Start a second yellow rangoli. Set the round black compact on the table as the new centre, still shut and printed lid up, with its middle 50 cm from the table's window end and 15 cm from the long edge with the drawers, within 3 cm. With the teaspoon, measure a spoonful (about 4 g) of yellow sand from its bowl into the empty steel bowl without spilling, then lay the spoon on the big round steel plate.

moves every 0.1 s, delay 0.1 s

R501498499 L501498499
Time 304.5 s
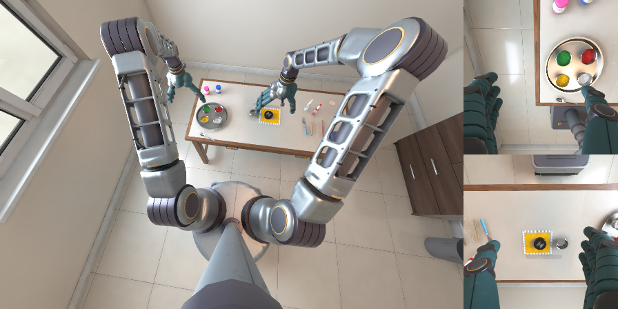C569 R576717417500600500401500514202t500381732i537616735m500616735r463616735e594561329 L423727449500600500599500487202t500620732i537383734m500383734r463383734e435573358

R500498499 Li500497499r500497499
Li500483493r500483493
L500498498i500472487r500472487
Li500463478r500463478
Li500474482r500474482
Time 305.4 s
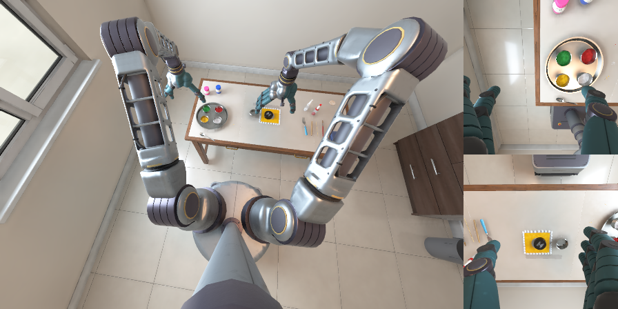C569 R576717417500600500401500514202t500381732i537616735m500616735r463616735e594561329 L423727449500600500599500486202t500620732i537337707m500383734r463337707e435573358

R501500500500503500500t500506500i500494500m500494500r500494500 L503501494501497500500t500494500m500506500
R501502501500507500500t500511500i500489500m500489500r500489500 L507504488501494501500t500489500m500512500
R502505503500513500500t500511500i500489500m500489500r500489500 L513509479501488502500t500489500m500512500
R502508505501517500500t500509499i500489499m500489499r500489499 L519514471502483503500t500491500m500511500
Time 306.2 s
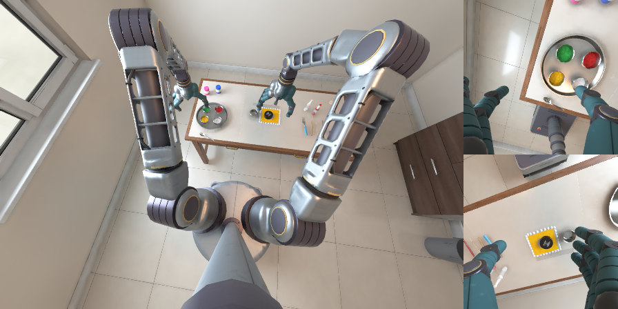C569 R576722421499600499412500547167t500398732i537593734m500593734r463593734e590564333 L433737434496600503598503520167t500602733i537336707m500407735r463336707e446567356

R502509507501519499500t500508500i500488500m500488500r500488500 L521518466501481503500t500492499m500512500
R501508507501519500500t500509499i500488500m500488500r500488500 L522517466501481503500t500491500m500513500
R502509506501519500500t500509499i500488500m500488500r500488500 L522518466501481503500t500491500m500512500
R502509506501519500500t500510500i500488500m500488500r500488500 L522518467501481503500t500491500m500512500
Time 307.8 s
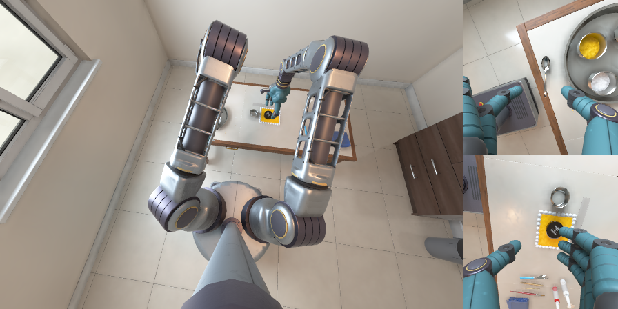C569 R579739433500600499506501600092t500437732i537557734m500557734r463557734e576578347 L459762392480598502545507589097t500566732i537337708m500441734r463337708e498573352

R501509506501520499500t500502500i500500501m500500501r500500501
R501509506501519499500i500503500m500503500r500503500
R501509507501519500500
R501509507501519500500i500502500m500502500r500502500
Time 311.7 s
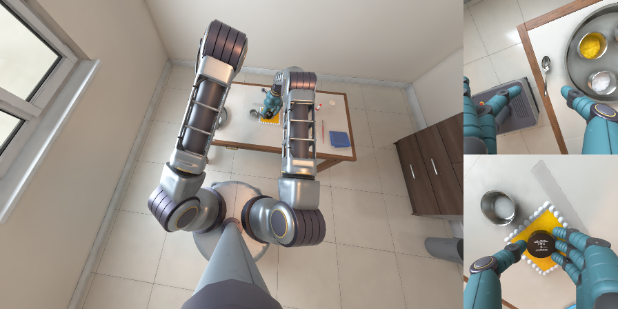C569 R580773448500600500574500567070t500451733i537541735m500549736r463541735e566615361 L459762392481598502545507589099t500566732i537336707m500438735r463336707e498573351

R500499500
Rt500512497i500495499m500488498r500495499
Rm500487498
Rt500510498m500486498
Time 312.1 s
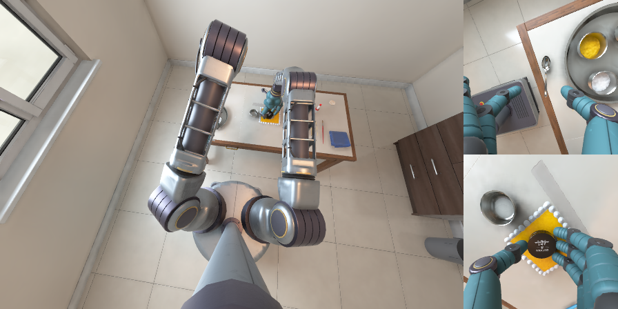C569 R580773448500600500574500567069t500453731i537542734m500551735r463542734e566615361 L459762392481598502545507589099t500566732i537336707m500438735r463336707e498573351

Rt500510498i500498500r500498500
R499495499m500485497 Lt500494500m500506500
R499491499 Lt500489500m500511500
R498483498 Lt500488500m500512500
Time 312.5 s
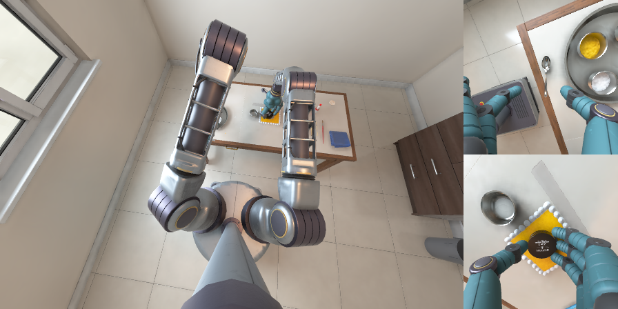C569 R580772448500600500574500567068t500454731i537538733m500551735r463539733e566615361 L459762392481598502545507589094t500563732i537336707m500441735r463336707e498573351

R496475495t500511498m500484497r500498500 Lt500488495m500512491
R488472488 Lt500488487m500513482
R475474479 Lt500489484m500512478
R462483470 Lt500488481m500511485
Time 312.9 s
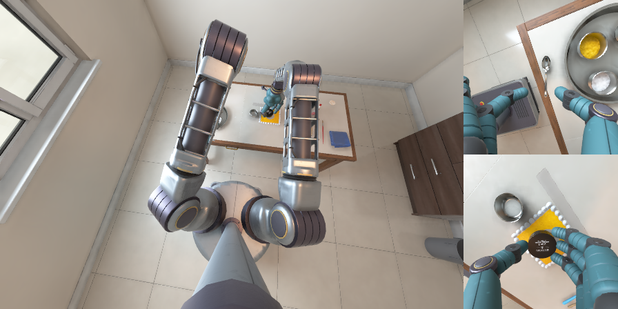C569 R577764445500600501574500567068t500454731i537538733m500551735r463538733e565606360 L459762392481598502545508589059t500547724i537336707m500459721r463336707e498573351

R456492464 Lt500489486m500510493
R454498462 Lm500510498
R453500461 Lm500506499
R453499462 Lt500498500m500505500
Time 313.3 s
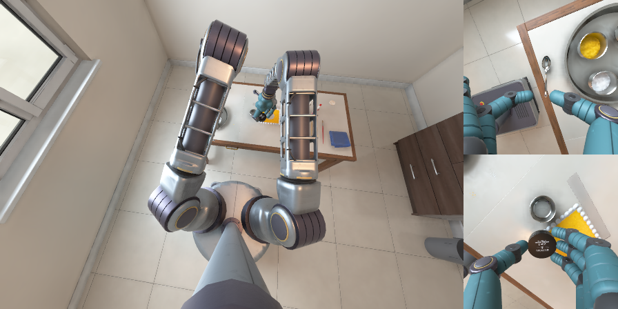C569 R560761432500600501575499567068t500454731i537538733m500551735r463538733e556592356 L459762392481598501545508589033t500534707i537336707m500472711r463336707e498573351

R453500462 Lt500498502m500503500
R458504466 Lt500495502
R465511472 Lt500494501
R475518479
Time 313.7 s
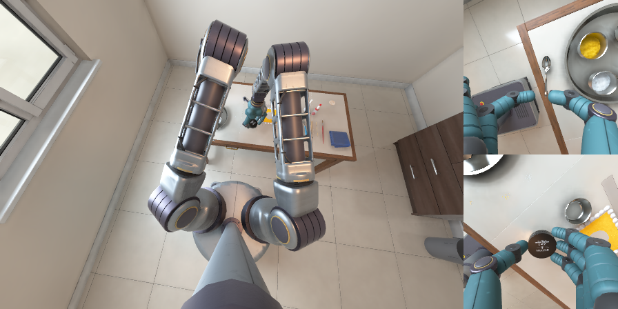C569 R543763418501600501574498567068t500454731i537538733m500551735r463538733e544584352 L459762392481598501545508589027t500530707i537336707m500476710r463336707e499573352

R484522485 Lt500498499i500503502m500506498r500503502
R491518491 Lt500499500i500500499m500501500r500500499
R497511495 Lt500498499i500501501m500504498r500501501
R500504499 Lt500499501i500498498m500497501r500498498
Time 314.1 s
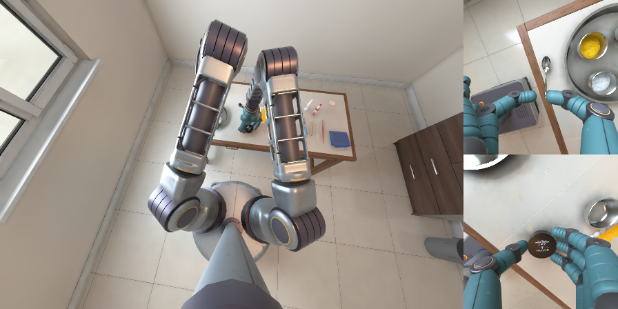C569 R536771412501600500574499567068t500454731i537538733m500551735r463538733e538588353 L459762392481598502545507589020t500527707i537338708m500478710r463338708e498573351

Lr500499499
Li500499499
hold
R500498499
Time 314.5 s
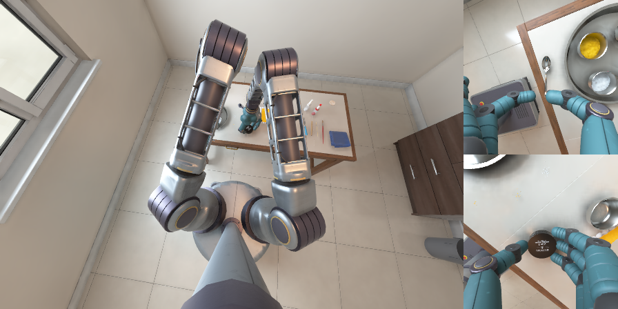C569 R536772413500600500574500567068t500454731i537538733m500551735r463538733e538589354 L459762392481598502545507589022t500526708i537336706m500476710r463336706e498573352

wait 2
R500499499
R500500499
R500502499
R500503499
R500503499
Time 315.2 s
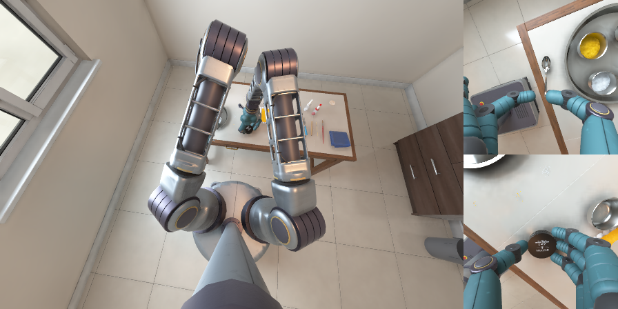C569 R536773412500600500574500567068t500454731i537538733m500551735r463538733e538590354 L459762392481598502545507589022t500526708i537336706m500476710r463336706e498573352

R501503499
R501498499
hold
hold
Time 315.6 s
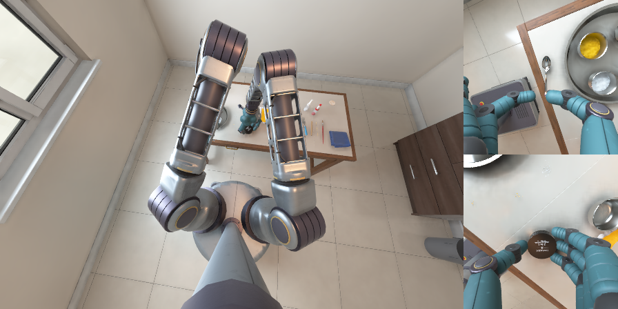C569 R536774413501600500574500567068t500454732i537538733m500550735r463538733e538591354 L459762392481598502545507589022t500526708i537336706m500476710r463336706e498573352

hold
hold
R500498499
Rt500505499m500492499
Rt500501500m500499500r500500501
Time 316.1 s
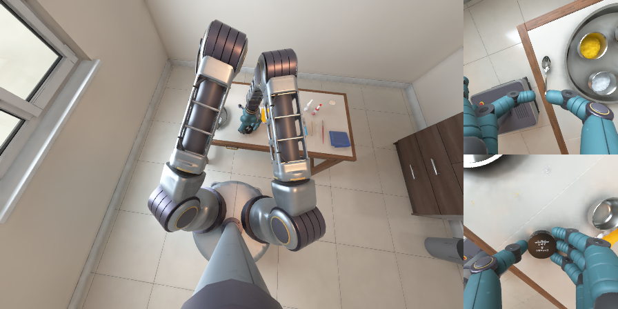C569 R536774412500600500574500567068t500454732i537538733m500551735r463538733e538591354 L459762392481598502545507589022t500526708i537336706m500476710r463336706e498573352

Rt500499500i500501500m500501500r500501500
Rt500498500i500502500m500501500r500502500
Rt500498500i500503500m500502500r500503500
Rt500497500i500504500m500502500r500503500
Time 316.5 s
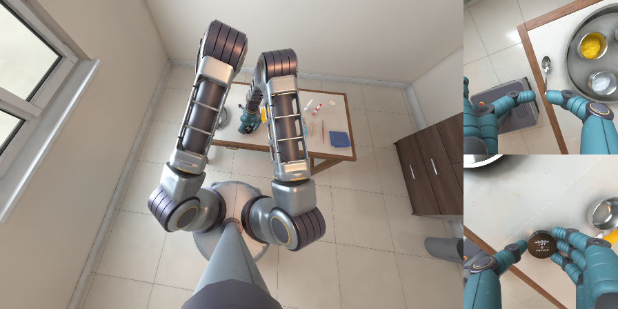C569 R536774412500600500574500567073t500452732i537539733m500553735r463539734e538590354 L459762392481598502545507589022t500526708i537336706m500476710r463336706e498573352

Rt500491500i500512501m500508500r500513501
Rt500487500i500518501m500512500r500518501
Rt500488500i500516501r500517500
Ri500510500m500504499r500510500
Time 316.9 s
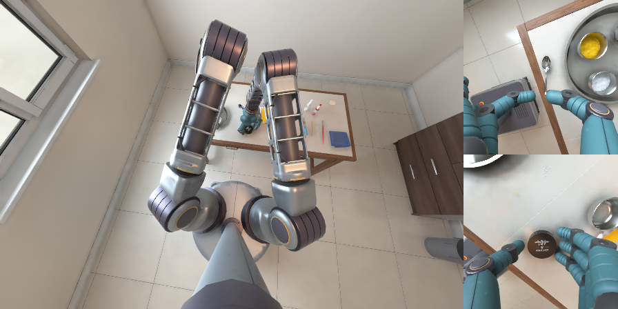C569 R536774412500600500574500567091t500442732i537554734m500562735r463554735e538591354 L459762392481598502545507589022t500526708i537336706m500476710r463336706e498573352

Rm500499499
Ri500502500m500497500
L500499499
R500498499 L501501500
R500495499m500499500 L501506501
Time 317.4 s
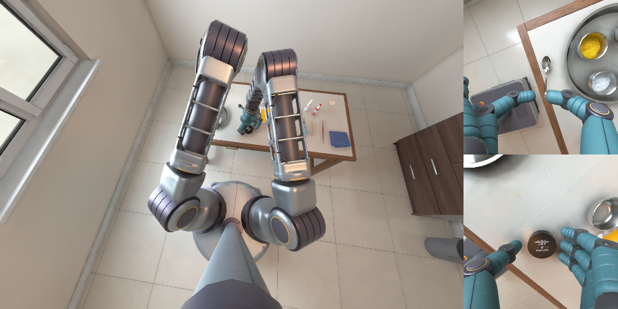C569 R536774412500600500574500567096t500437732i537560734m500562735r463560735e538591354 L459762392481598502545507589022t500526708i537336706m500476710r463336706e498573352

R500491499 L502511502
R502482499 L502514502
R505473497 L503514503501499499500
R515465494 L502513501
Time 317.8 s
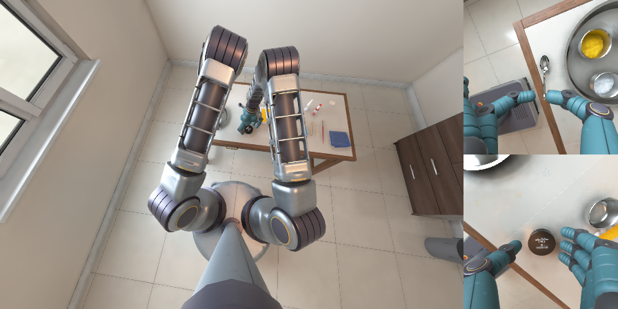C569 R537769412500600500574500567095t500437732i537560734m500561735r463560735e538588353 L460767393481598501545508589022t500526708i537336706m500476710r463336706e499577354

R528462490 L501511501
R540464486 L501510500
R547470484 L501509500
R552477483 L501509499
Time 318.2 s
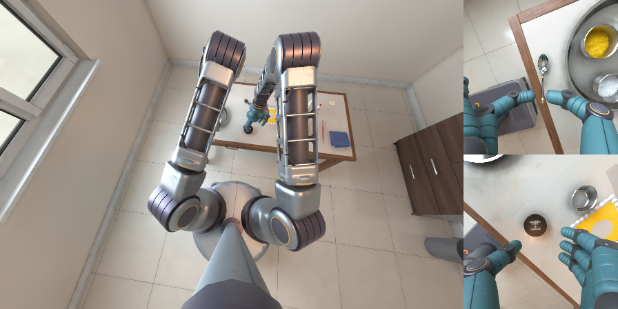C569 R548755409500600501574499567096t500437732i537560734m500561735r463560735e545575348 L461773394481598501544507589022t500526708i537336706m500476710r463336706e498582357

R555485482 L500509499
R557490481 L500508499
R557492481 L500505499
R557491480
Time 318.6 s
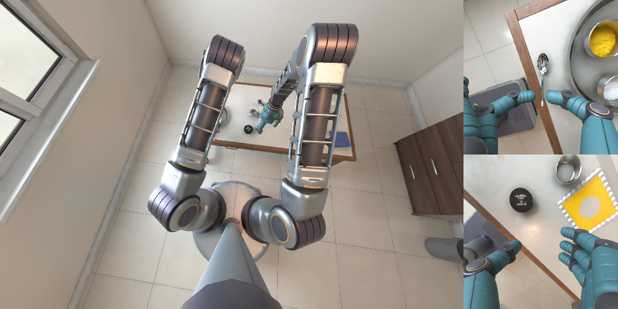C569 R570750402500600501574500567096t500437732i537560734m500561735r463560735e560567343 L460777394481598502544507589022t500526708i537336706m500476710r463336706e498586359

R557490480 L500499499500500500500
R556490480
R556491481
R556491481
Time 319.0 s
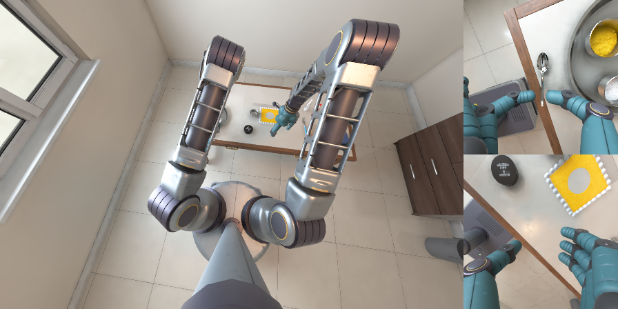C569 R592746395500600501574500567096t500437732i537560734m500561735r463560735e576564338 L460777394481598501544507589022t500526708i537336706m500476710r463336706e498586359

R556491480
R556490481
R556490481
R555491481
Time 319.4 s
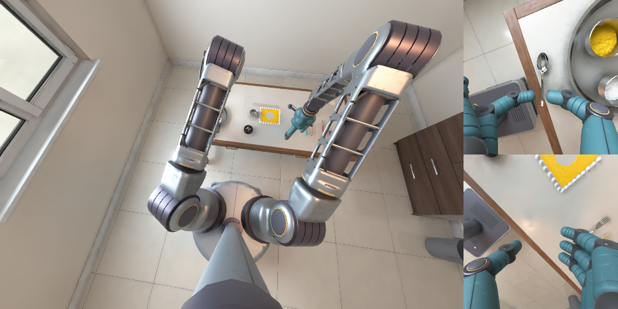C569 R615743387500600500574500567096t500437732i537560734m500561735r463560735e591562332 L460777394481598501544507589022t500526708i537336706m500476710r463336706e497586359

R555491481
R555491482
R556490481
R554490481
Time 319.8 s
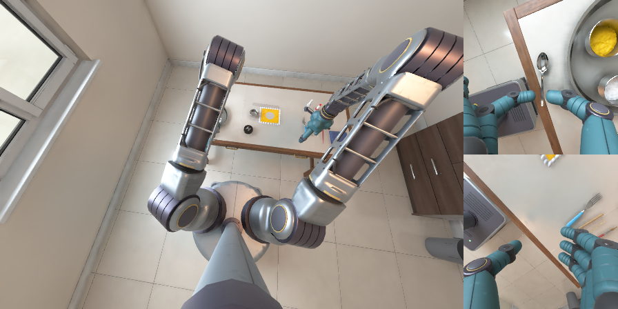C569 R637740380499600500574501567096t500437732i537560734m500561735r463560735e604561324 L460777394481598501544507589022t500526708i537336706m500476710r463336706e497586359

R552490482
R541492486
R525495490
R510496496
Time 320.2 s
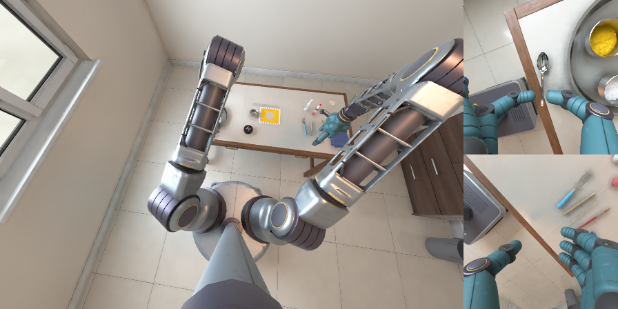C569 R656738374499600500574501567096t500437732i537560734m500561735r463560735e615563318 L460777394481598501544507589022t500526708i537336706m500476710r463336706e497586360

hold
hold
hold
R499499499
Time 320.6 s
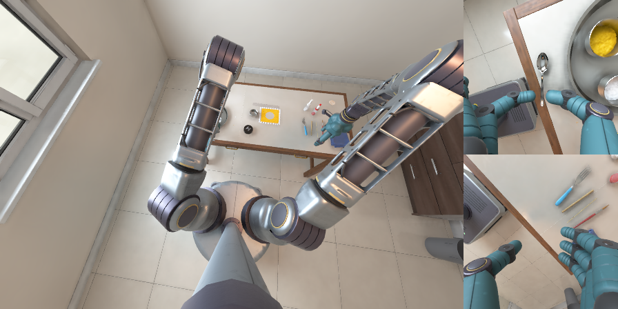C569 R658737373500600500575500567096t500437732i537560734m500561735r463560735e616563317 L460777394481598501544507589022t500526708i537336706m500476710r463336706e497586360

hold
R499498499
hold
R498498499 L498499500
hold
R498498500
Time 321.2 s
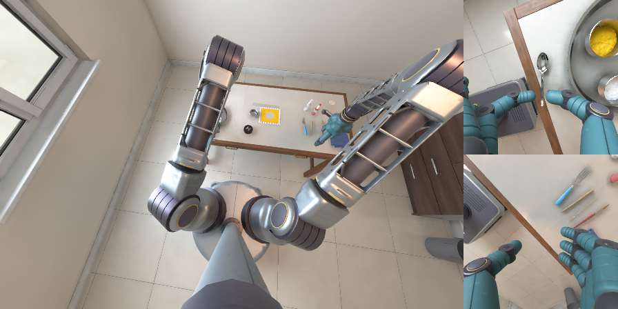C569 R658737373500600500574500567096t500437732i537560734m500561735r463560735e616563317 L460777394481598501544507589022t500526708i537336706m500476710r463336706e497586360

hold
hold
hold
L499500499
L499502498
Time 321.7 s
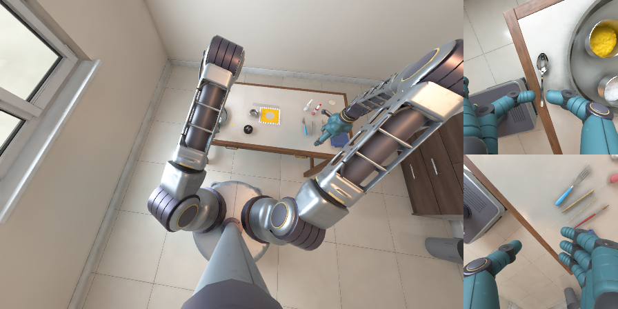C569 R658737374500600500574500567096t500437732i537560734m500561735r463560735e615563317 L460777394481598501544507589022t500526708i537336706m500476710r463336706e497587360

L499503498
L499504498
L499504499
L499505499
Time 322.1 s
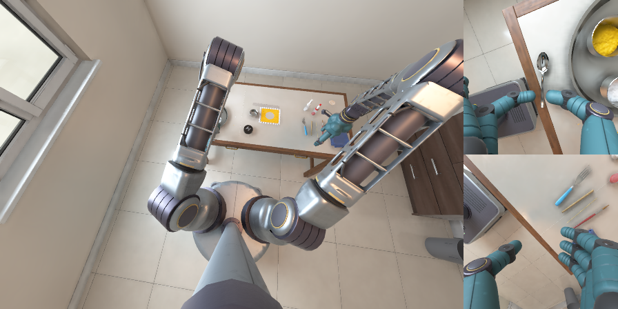C569 R658737374500600500574500567096t500437732i537560734m500561735r463560735e616563317 L460779393481598501544507589022t500526708i537336706m500476710r463336706e497588360

L499504500
L498504499
L499504499
L499499499
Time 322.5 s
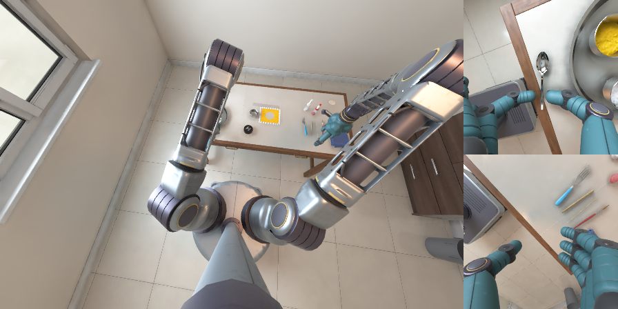C569 R658737374500600500574500567096t500437732i537560734m500561735r463560735e615563317 L460781394481598502544507589022t500526708i537336706m500476710r463336706e497590361

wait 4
Lt500501500
Lt500499500
Lt500495500m500505500
hold
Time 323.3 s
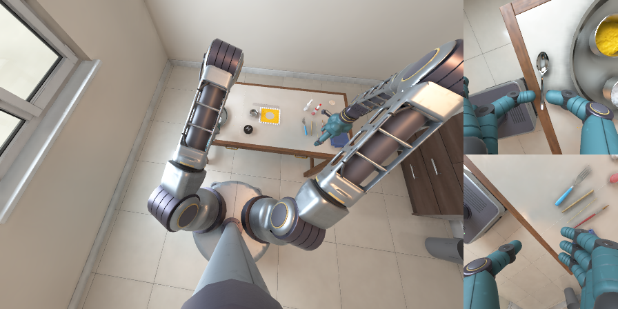C569 R658737374500600500574500567096t500437732i537560734m500561735r463560735e616563317 L460781394481598502544507589022t500526708i537336706m500476710r463336706e496590361

Lt500496500m500505500
Lt500497500m500505500
Lt500497500m500505500
Lt500497500m500505500
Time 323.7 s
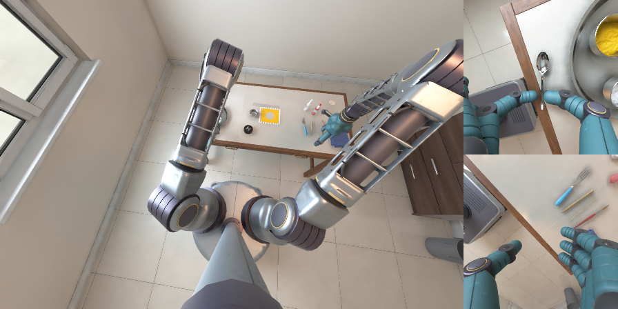C569 R658737374500600500574500567096t500437732i537560734m500561735r463560735e616563317 L460781394481598501544507589011t500521708i537336706m500482710r463336706e496590361

Lt500496500m500505500
Lt500496500m500505500
Lt500496500m500505500
Lt500496500m500503500
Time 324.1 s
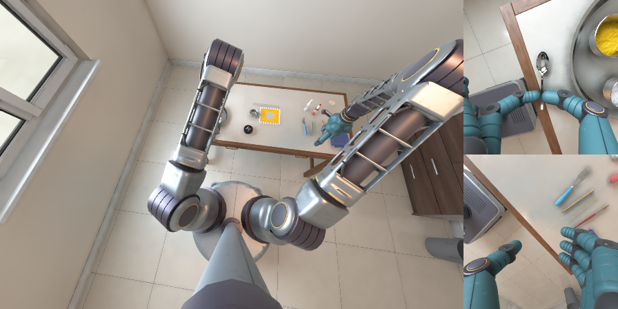C569 R658737374500600500574500567096t500437732i537560734m500561735r463560735e616563317 L460781394481598501544507589001t500517708i537336706m500488710r463336706e497590361

L499499499t500500499m500501500
Lt500498498i500503503m500505497r500503503
L498500499t500497498i500506505r500504504
Li500507506r500505505
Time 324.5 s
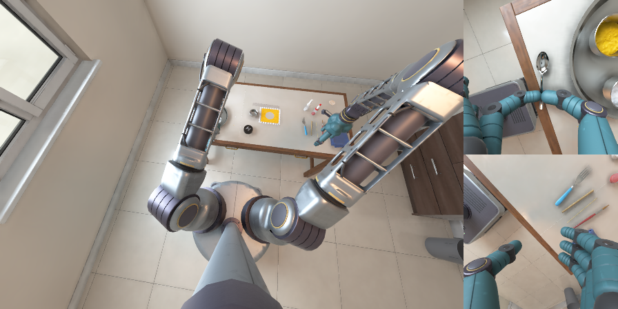C569 R658737374500600500574500567096t500437732i537560734m500561735r463560735e615563317 L460781394481598501544507589000t500516708i537336707m500490710r463337707e497590361

L499500499i500506505r500506505
Lr500505504
Li500503502r500504503
hold
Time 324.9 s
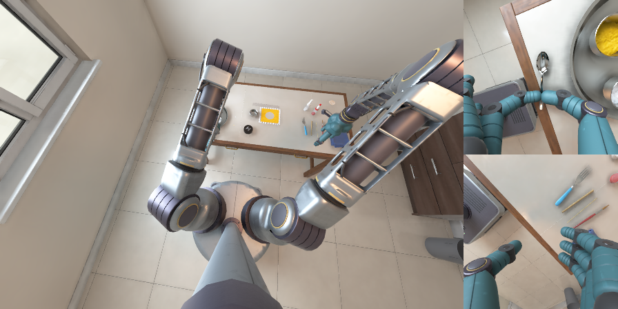C569 R658737374500600500574500567096t500437732i537560734m500561735r463560735e616563317 L460781394481598502544507589000t500515707i537345714m500490710r463344713e496590361

hold
L499497499
L499494499
L499487499
L499480499500501500500t500498499
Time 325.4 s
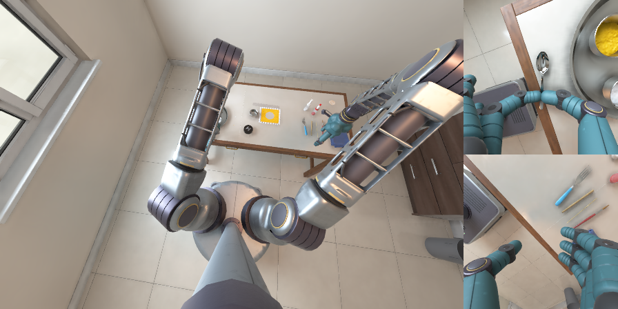C569 R658737373500600500574500567096t500437732i537560734m500561735r463560735e616563317 L460780394481598502544507589000t500515707i537346714m500491710r463345714e496589361

L497470501
L495464503500503500500
L490461506500506500500
L486462508499510499500
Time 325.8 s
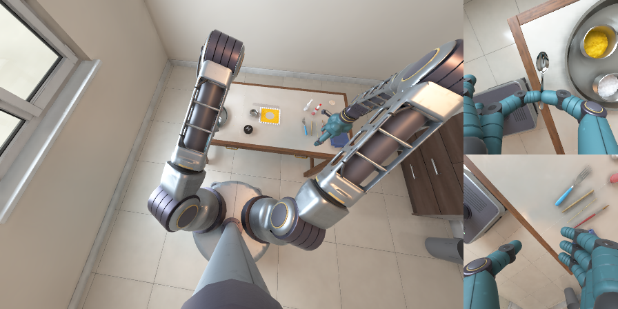C569 R658737373500600500574500567096t500437732i537560734m500561735r463560735e615563317 L459770394482598503546506588000t500515707i537346714m500491710r463345714e496580357

L486471509496513498500
L487481508494516498500
L489490507492517497500
L490493506492518496500
